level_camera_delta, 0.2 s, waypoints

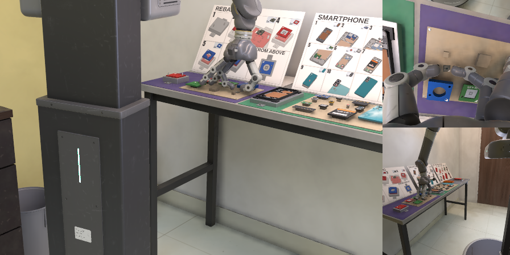R 166 424 1742, -8 99 -10, -86 -2 51, 21, tips 0 -24 157, 30 123 158, 0 20 159, -30 119 162. Base. Camera 438, 1 31 95, 100 -2 0

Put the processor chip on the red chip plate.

R500508500501499500494t500503499i500493505m500495499r500500499 B500500500
